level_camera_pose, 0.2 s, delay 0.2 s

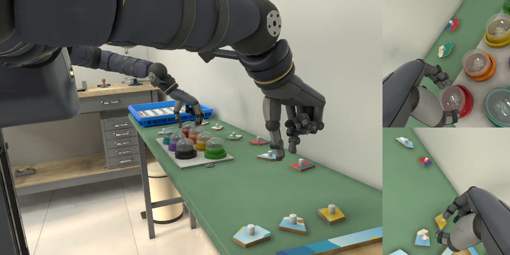R 148 164 506, 0 100 0, 74 0 67, 12, tips 15 28 124, 15 66 125, 7 44 74, -10 41 66, -21 39 60. L -28 245 1134, 0 100 0, -98 0 17, 45, tips 15 -15 124, 23 -74 126, 6 -75 125, -10 -42 56, -22 -42 51. Base. Camera 301, -2 22 97, 100 8 0
R537541376500600500574500567012t500500500i500500500m500500500r500500500l500500500 L493561533500600500402500517045t500500500i500500500m500500500r500500500l500500500 B500500500

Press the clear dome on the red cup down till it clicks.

R537541376500600500574500567013 L493560533500600500402500517030t501480496i499509499m500510498l501501501
